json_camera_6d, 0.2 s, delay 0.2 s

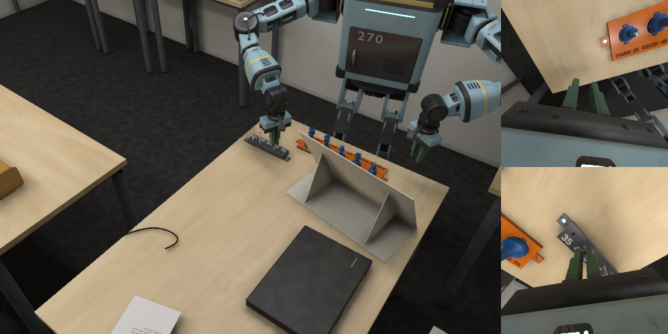R 93 -99 1700, 0 73 69, -90 29 -31, 8. L 587 -39 1545, -1 72 69, -39 -64 66, 21. Base. Camera 1898, 0 -73 -69
{"right": {"position": [0.093, -0.099, 1.700], "rotation": [0.429, 0.622, -0.655, -0.903, 0.294, -0.312], "gripper": 0.008}, "left": {"position": [0.587, -0.039, 1.545], "rotation": [-0.920, 0.267, -0.288, -0.392, -0.639, 0.662], "gripper": 0.021}, "base": [0.000, 0.000, 0.000]}

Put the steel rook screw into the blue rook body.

{"right": {"position": [0.093, -0.109, 1.690], "rotation": [0.429, 0.622, -0.656, -0.903, 0.294, -0.312], "gripper": 0.000}, "left": {"position": [0.587, -0.039, 1.545], "rotation": [-0.920, 0.267, -0.288, -0.393, -0.639, 0.661], "gripper": 0.021}, "base": [0.000, 0.000, 0.000]}
